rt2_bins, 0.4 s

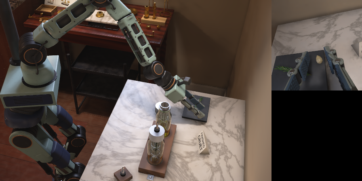R 714 -178 917, 72 -18 -67, -24 -97 0, 40. Base. Camera 338 -1117 1869, 8 75 -66, 100 -10 1

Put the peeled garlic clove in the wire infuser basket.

0 130 128 113 128 128 128 181 128 128 128
